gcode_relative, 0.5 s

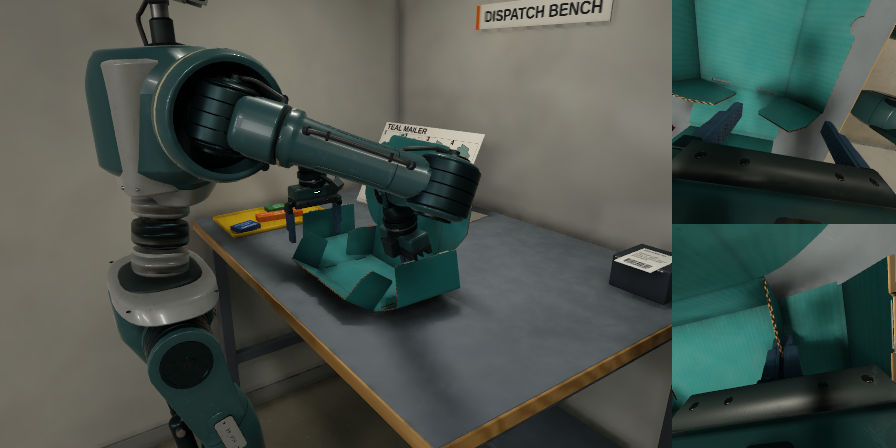R 449 -135 52, 24 0 -97, 0 -100 0, 3. L 347 118 100, 0 0 -100, -100 0 0, 110. Base. Camera -159 -906 519, 46 83 -33, 87 -49 -3

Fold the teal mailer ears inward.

T1 G91 G1 X0.0 Y0.0 Z0.0 A0.0 B0.0 C0.0 S4.3
T2 G91 G1 X50.2 Y0.9 Z-1.1
